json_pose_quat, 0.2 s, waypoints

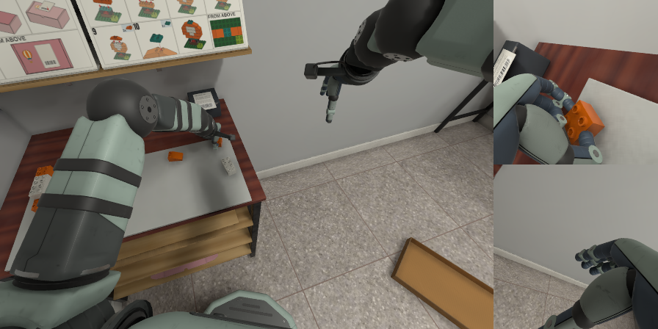R 550 -117 1104, 0 0 -100, 100 0 0, 81, tips 13 -10 103, 18 89 104, 3 90 105, -11 90 102. L 659 196 818, -1 0 -100, -100 -10 1, 16, tips 14 -19 90, 14 -59 91, 5 -37 58, -8 -34 52. Base. Camera 129 10 1398, 60 8 -79, 14 -99 0
{"right": {"position": [0.550, -0.117, 1.104], "rotation": [0.001, -0.707, -0.707, 0.001], "gripper": 0.081, "thumb": [0.013, -0.010, 0.103], "index": [0.018, 0.089, 0.104], "middle": [0.003, 0.090, 0.105], "ring": [-0.011, 0.090, 0.102]}, "left": {"position": [0.659, 0.196, 0.818], "rotation": [0.004, 0.741, -0.672, -0.002], "gripper": 0.016, "thumb": [0.014, -0.019, 0.090], "index": [0.014, -0.059, 0.091], "middle": [0.005, -0.037, 0.058], "ring": [-0.008, -0.034, 0.052]}, "base": [0.000, 0.000, 0.000]}

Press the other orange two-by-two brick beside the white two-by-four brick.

{"right": {"position": [0.550, -0.116, 1.104], "rotation": [0.000, -0.707, -0.707, 0.000]}, "left": {"position": [0.647, 0.210, 0.828], "gripper": 0.002, "thumb": [0.015, -0.031, 0.086], "index": [0.016, -0.045, 0.086], "middle": [0.005, -0.037, 0.057], "ring": [-0.008, -0.034, 0.051]}, "base": [0.000, 0.000, -0.001]}
